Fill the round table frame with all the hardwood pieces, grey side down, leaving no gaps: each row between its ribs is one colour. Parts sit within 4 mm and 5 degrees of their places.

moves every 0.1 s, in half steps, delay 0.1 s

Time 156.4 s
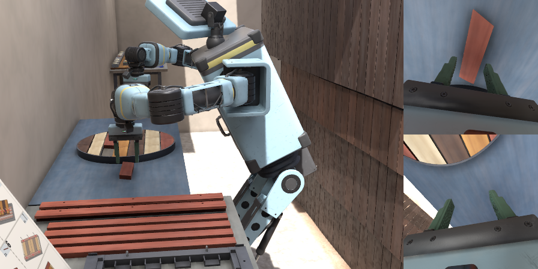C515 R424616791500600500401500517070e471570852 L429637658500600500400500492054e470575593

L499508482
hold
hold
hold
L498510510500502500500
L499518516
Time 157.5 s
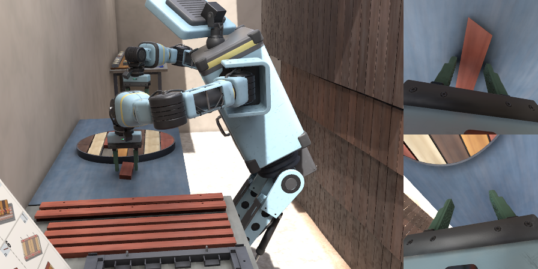C515 R423616792500600500401500517070e471570852 L429643655500600500400500493054e471578592

hold
hold
hold
hold
hold
L500490500500500500490
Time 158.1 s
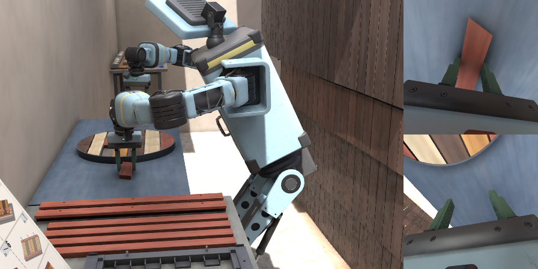C515 R423616792500600500401500517070e471570852 L429643655500600500400500493039e471578592

L500478500e498484502
L498460500500498500500e498476502
L498450504500492500500e498476502
L492456512500476500500e492480506
L489472522500456500500
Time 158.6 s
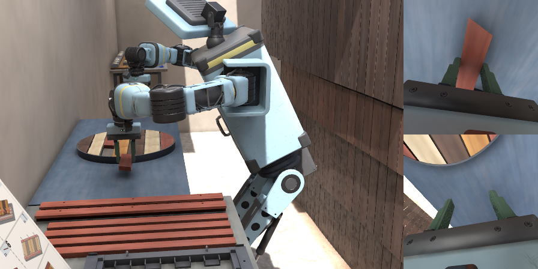C515 R424616792500600500401500517070e471570852 L429634656500600500401499489039e471573592

L483486533500434500500
L477494541500416500500
L473500547500404500500e463498539
L474502551500400500500e461494545
L474500551500400500500e465496543
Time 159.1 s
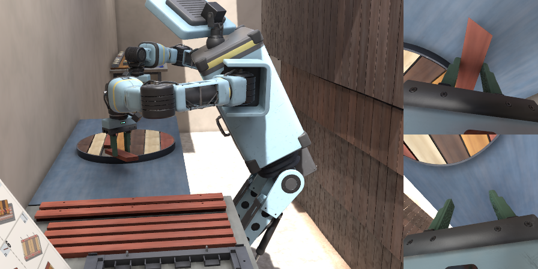C515 R423616792500600500401500517070e471570852 L423632666500600500433499426039e464572600

L474500549500400500500e467500543
L476500549500400502500e471500541
L476500549500400502500e471500545
L474498549500402500500e472500549
L474500549500400500500e474500549
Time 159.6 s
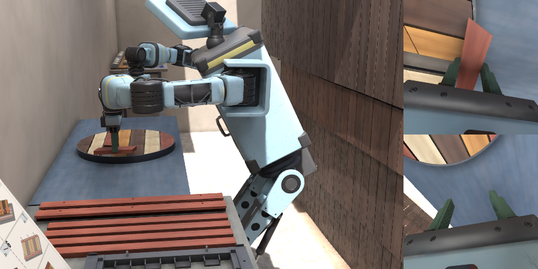C515 R424616792500600500401500517070e471570852 L416632679500600499519500402039e454571612

L474500549500400502500e477500547
L474500549500400502500e479500547
L474502549502400502500e481500547
L476504549500402500500e482502551
L477508543500410500500e484504549
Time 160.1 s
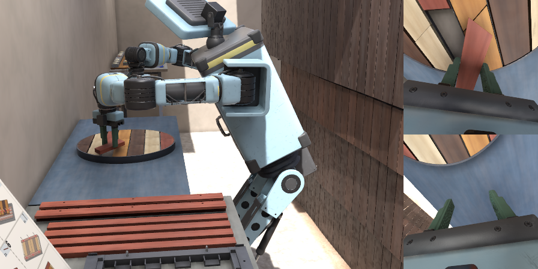C515 R424616792500600500401500517070e471570852 L408632692500600500590500457039e448572625

L481512537500422500500
L487508526500444502500
L493506516500468502500
L496502506500486500500
L498500502500494500500
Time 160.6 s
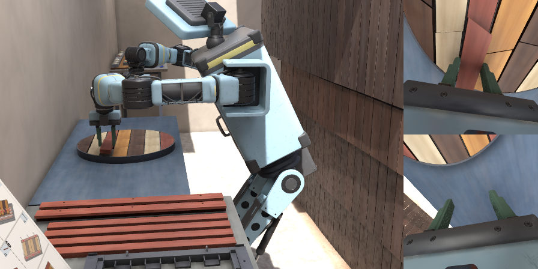C515 R423616792500600500401500517070e471570852 L404634700500600500600500509039e445573635

hold
hold
L500502498506502502500
L500504498512502504500
L502508498510500502500
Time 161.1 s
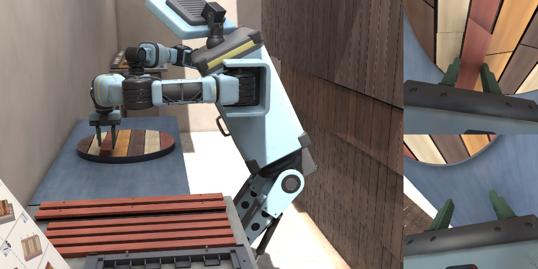C515 R423616792500600500401500517070e471570852 L404634700499600502600501510039e445574634

L502510500
L500508500
L500504498498500500500
L500504496494500500500
L500508498490500498500
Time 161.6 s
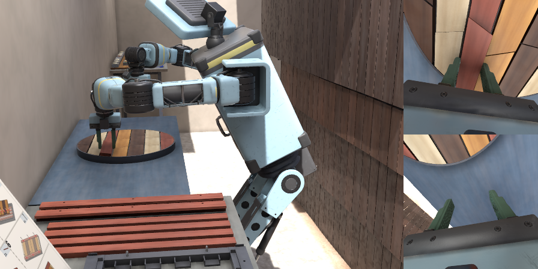C515 R423616792500600500401500517070e471570852 L404636699498600505599501510039e446575632

L500510500
L500510502
L500508500
hold
hold
L500502500500500502510
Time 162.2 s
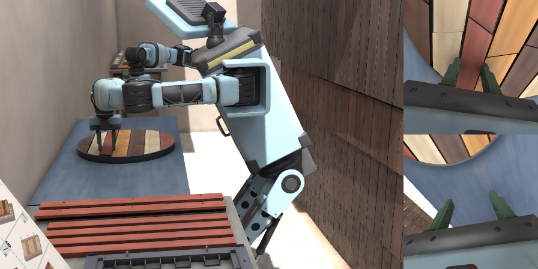C515 R424616792500600500401500517070e471570852 L404638699499600501599501510039e445576634

L500502500500500502507
hold
hold
L500500500
L500490500
L500472500
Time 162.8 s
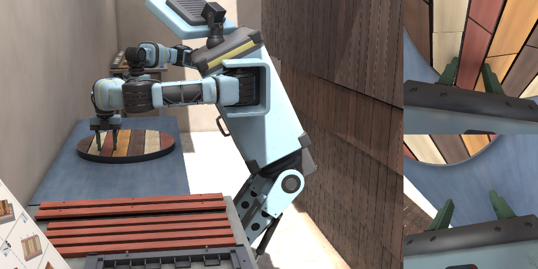C515 R423616792500600500401500517070e471570852 L404638699499600501599501510046e445576634

L502446500500500500500e502466496
L508426500500500500528e500454500
L522412501500500500500e504448494
L538412503
L552426504
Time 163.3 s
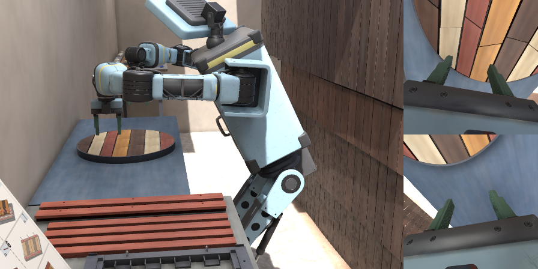C515 R423616792500600500401500517070e471570852 L408620700499600501600501510074e446567633

L558448504500500498500
L546472503
L530490503
L514500502
hold
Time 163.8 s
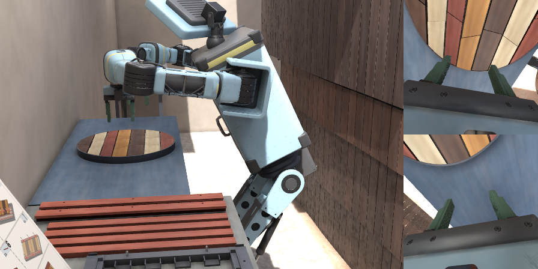C515 R424616792500600500401500517070e471570852 L419611701499600501599501510074e448561629

L500500500
hold
hold
hold
hold
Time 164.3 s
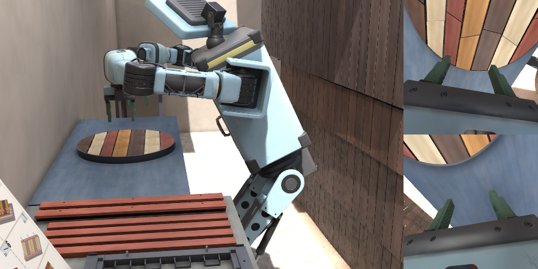C515 R424616792500600500401500517070e471570852 L419611701499600501599501510074e448561629

hold
hold
hold
hold
hold
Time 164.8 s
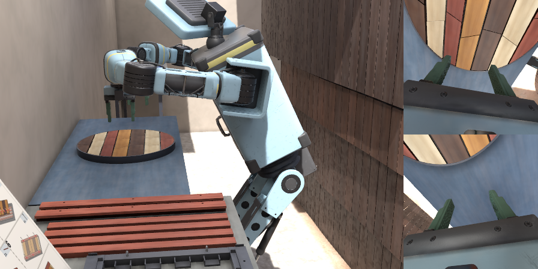C515 R423616792500600500401500517070e471570852 L419611701499600501599501510074e448561629

done
